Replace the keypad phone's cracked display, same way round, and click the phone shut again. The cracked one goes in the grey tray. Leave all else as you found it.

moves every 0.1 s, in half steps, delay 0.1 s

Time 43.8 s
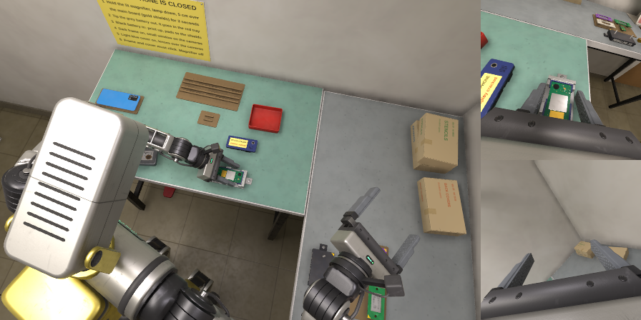C567 R576646286571507570564535432110e532703210 L500752345578560481477499403057e389699372

hold
L500496500
L500490500
L500484500
L496472502
L493462503
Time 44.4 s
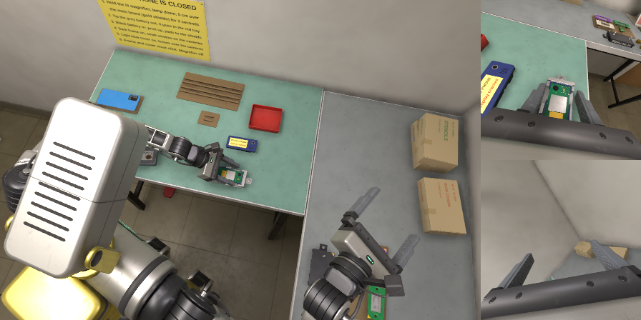C567 R576646286571507570564535432110e532703210 L500750345578560481477499403057e389699372

L493470503
L496484502
hold
L500498500
hold
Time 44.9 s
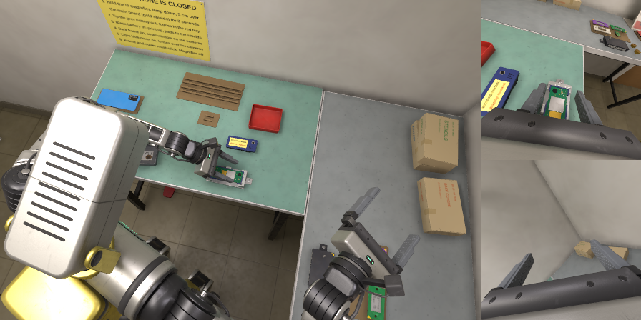C567 R576646286571507570564535432110e532703210 L498744346578560481477499403057e387696374

hold
hold
L502494510500500500507e502488506
L507488523501500497500e505476511
L515490548
L521498572499500498500
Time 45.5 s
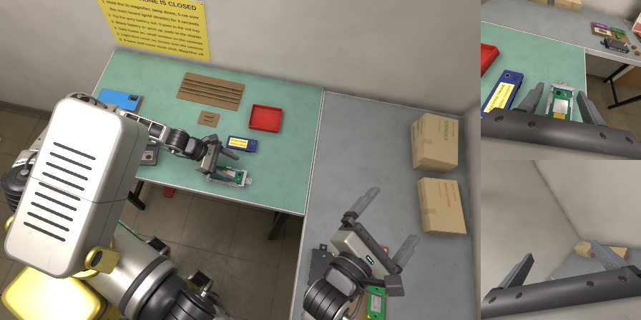C567 R576646286571507570564535432110e532703210 L499742349578559481477500403064e388693375

L525498587498500496500e515484505
L526500591498500494500e512518493
L525512583498500496500
L523520573500500496500
L515524548
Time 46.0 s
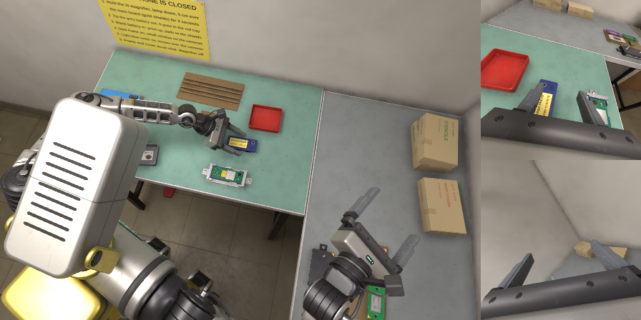C567 R576646286571507570564535432110e532703210 L506743372580556481477499403064e392692375

L506524526
L502514510
hold
hold
L500510500
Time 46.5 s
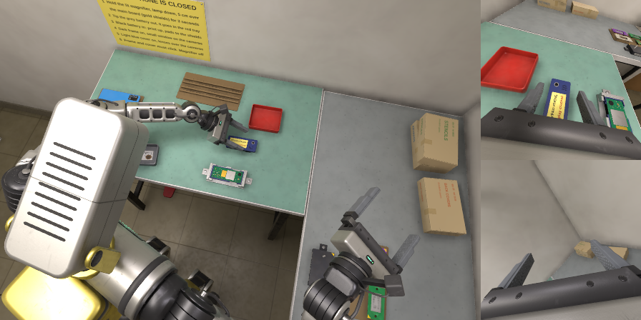C567 R576646286571507570564535432110e532703210 L508747377581555481477500403064e395698372

L500520500
L501530497
L500534500499500498500
L500524500
L500512500
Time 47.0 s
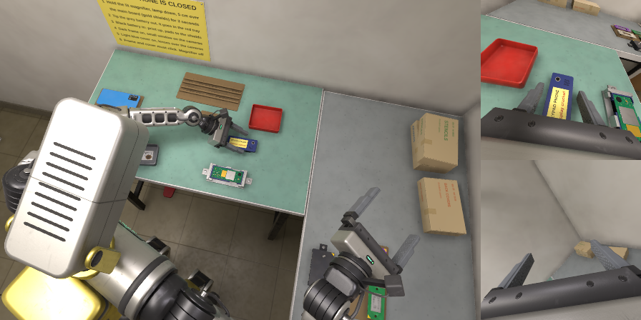C567 R576646286571507570564535432110e532703210 L508754377581555480477500403064e396702370

hold
hold
L500500500500500500460
L500500500500500500460
L500500500500500500460
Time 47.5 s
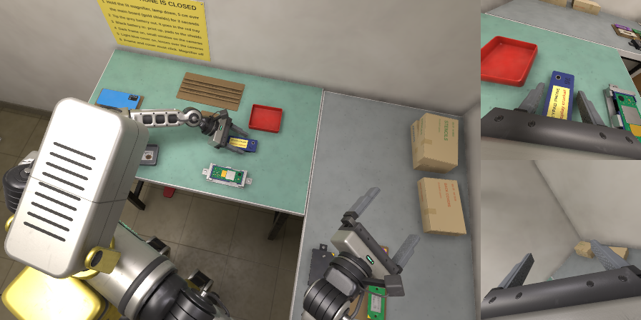C567 R576646286571507570564535432110e532703210 L508755377581555480477500403048e397703369

L500500500500500500490
L500498500500500500490
L500494500500500500490
L500486500
L500476500
L500468500
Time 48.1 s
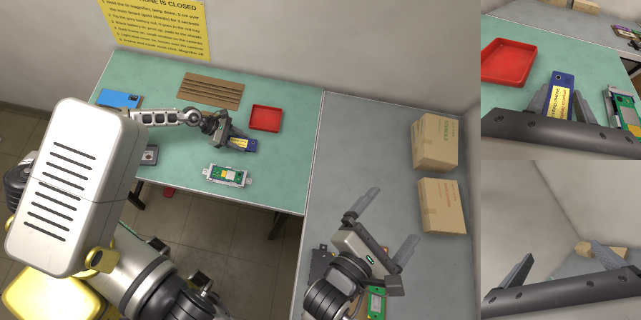C567 R576646286571507570564535432110e532703210 L508753377581555480477500403047e396702370

L500476500
hold
hold
L498488494
L492476481501500502500
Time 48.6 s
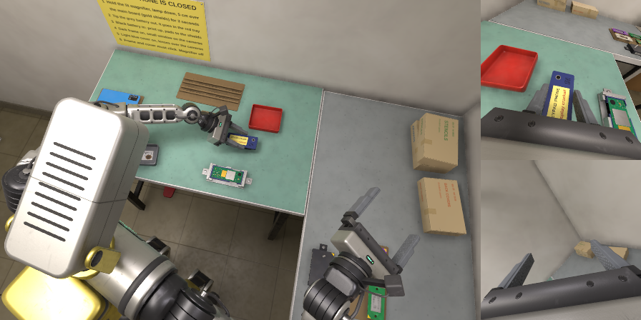C567 R576646286571507570564535432110e532703210 L508749377581555480477500403047e395699372

L481472458502500504500
L472474436502500504500
L468484422500502504500
L466496417500502506500
L466506417500500506500
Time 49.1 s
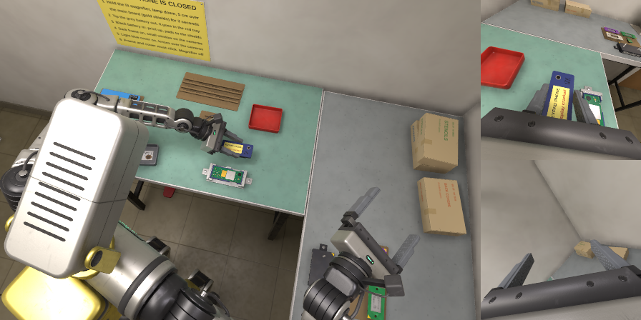C567 R576646286571507570564535432110e532703210 L502743364580557481476501403047e390689376

L467512420500500506500
L477518443
L485520469
L495516487
L498506496500498500500
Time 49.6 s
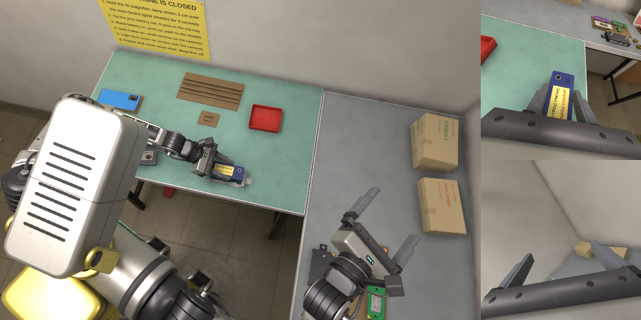C567 R576646286571507570564535432110e532703210 L495747347577561481476500403047e385694375

hold
hold
L501500502
hold
hold
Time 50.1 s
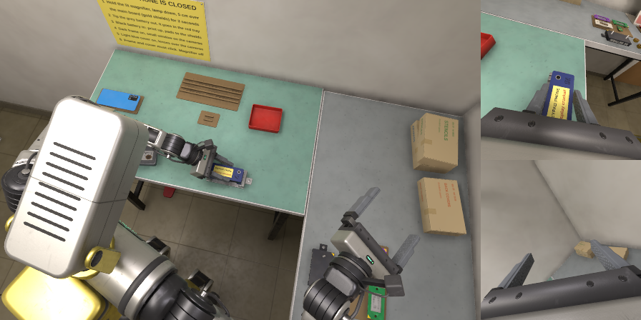C567 R576646286571507570564535432110e532703210 L495747346577561482477500403047e385695374

L500504500
L500510500
L500512500
L500510500
L499508498
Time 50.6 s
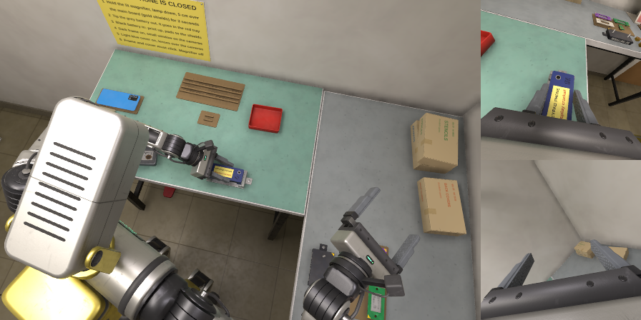C567 R576646286571507570564535432110e532703210 L495749346577561482477500403047e385696374

L499508498
L500506500
L500506500
hold
hold
L498512501502500504500
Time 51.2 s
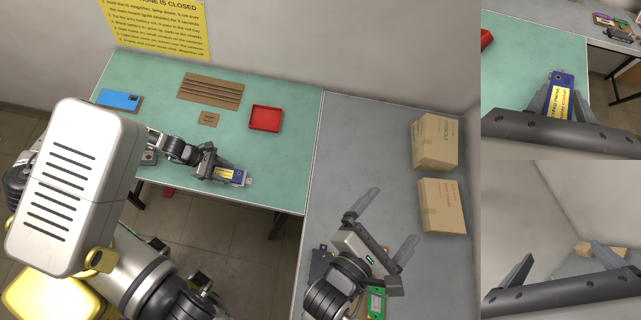C567 R576646286571507570564535432110e532703210 L495751346577561482477500403047e385697373

L496518502
L494528500500500506500
L492536501500500511500
L490544502501500513500
L490550502502500514500
L488552503
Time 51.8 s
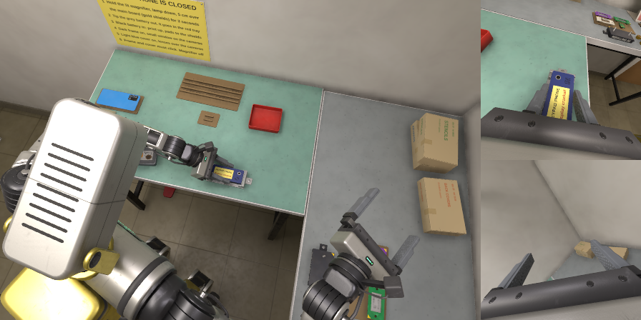C567 R575646286571507570564535432110e532703210 L495751346577561482476501403047e385697373

hold
hold
L494532500499500509500e507500501
L496516502500500504500e503496503
L498504501
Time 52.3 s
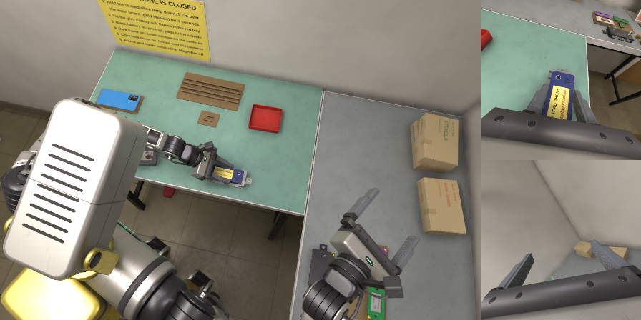C567 R576646286571507570564535432110e532703210 L495751346577561481476501403047e385697374

L500496500499500503500
hold
L500496500500500500500
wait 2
L500498500
L500500500500500500517
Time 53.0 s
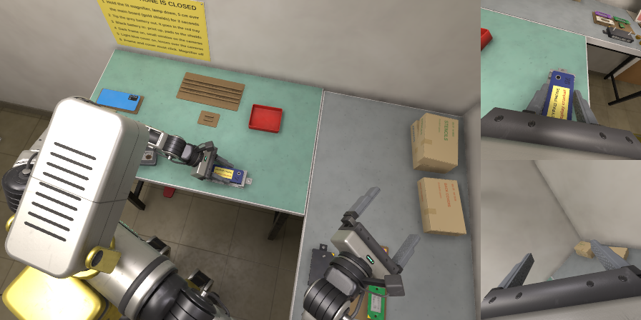C567 R576646286571507570564535432110e532703210 L494751346577561481476500403047e385696374

hold
hold
hold
L500500500
L500494500
L499486498
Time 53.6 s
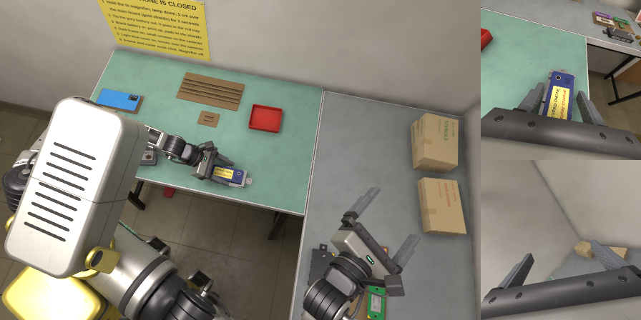C567 R576646286571507570564535432110e532703210 L495751346577561481476500403064e385696374

L494482502
L491482504500500500460
L494490502500500500460
L498498501500500500477
L500506500
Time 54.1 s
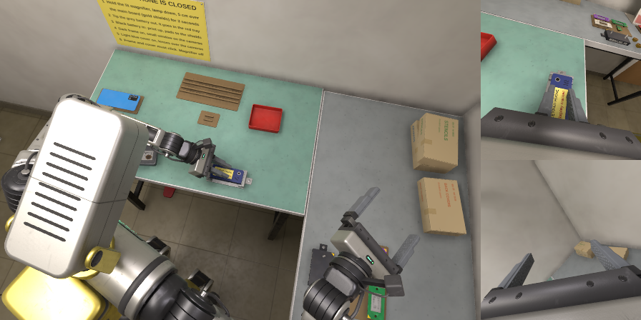C567 R576646286571507570564535432110e532703210 L493747347577561481476500403023e384694375

L500512500
L499516498501500502500
L497518499502500504500
L496518502502500504500
L494526502500500506500
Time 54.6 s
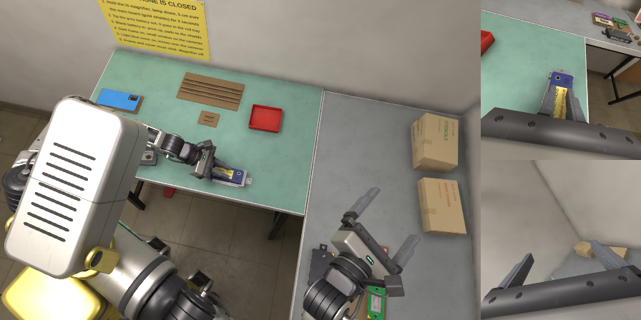C567 R576646286571507570564535432110e532703210 L493749347577561481476501403020e384695374

L493530503501500508500
L492536501
hold
L490536502
L491534504
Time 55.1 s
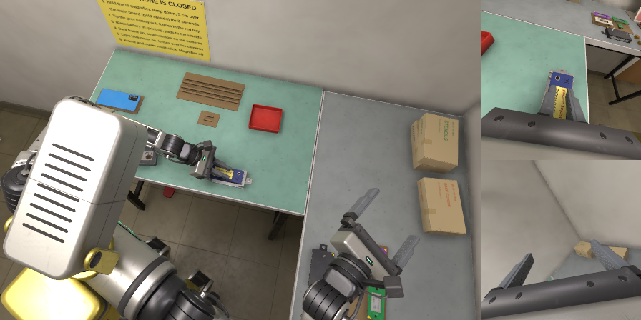C567 R576646286571507570564535432110e532703210 L494749347577561481476501403020e384696374

hold
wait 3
L494520502499498507500
L498506501500498504500
L500494500499500503500e503492503
L502484499500500500500e502484506
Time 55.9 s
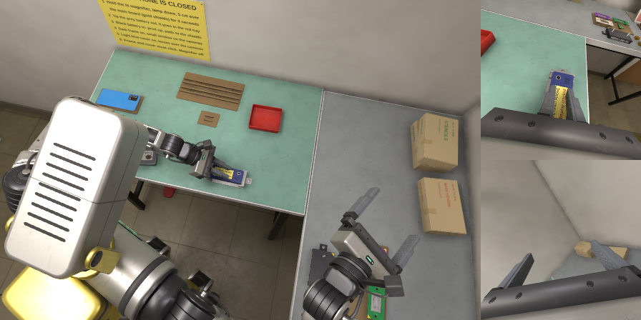C567 R576646286571507570564535432110e532703210 L493749347577561481476500403020e384696374

L502464499e499480507
L494452500500500500540
L469442508500500500540
L445444514500500500540
L449456512500500500530
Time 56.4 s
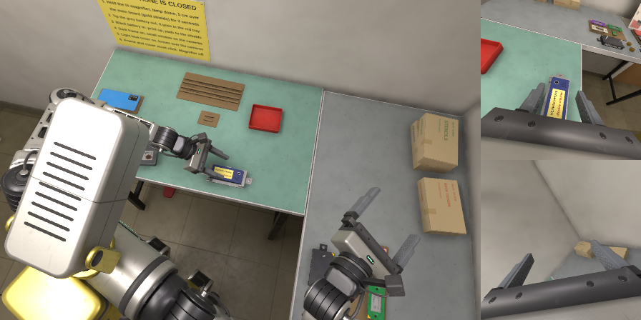C567 R576646286571507570564535432110e532703210 L489737348577561481477500403060e380690376

L466474507
L484490504
hold
L500500500
hold
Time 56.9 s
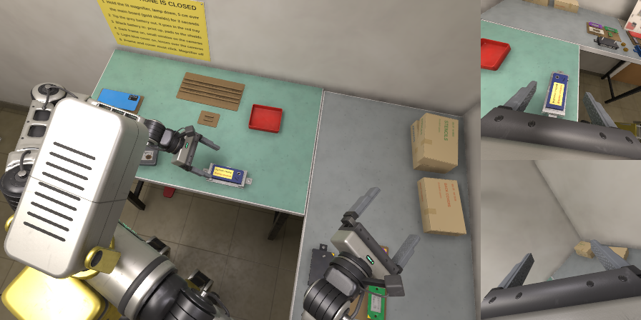C567 R576646286571507570564535432110e532703210 L482732349577561481476500403090e371684377

hold
hold
hold
hold
hold
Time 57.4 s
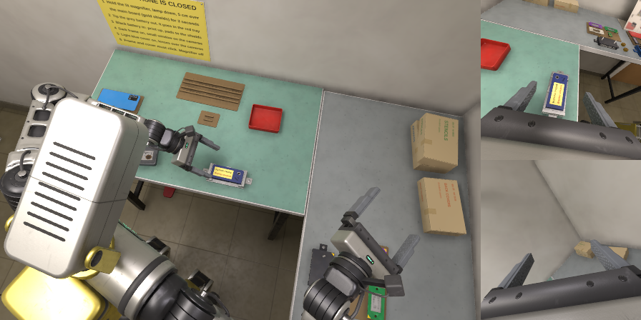C567 R576646286571507570564535432110e532703210 L482732349577561481476500403090e371684377

hold
hold
hold
hold
hold
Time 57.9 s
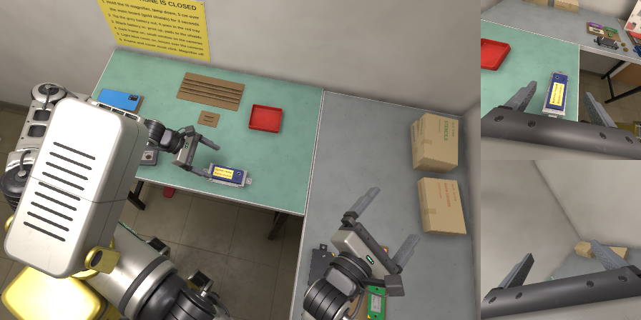C567 R576646286571507570564535432110e532703210 L482732349577561481476500403090e371684377

done
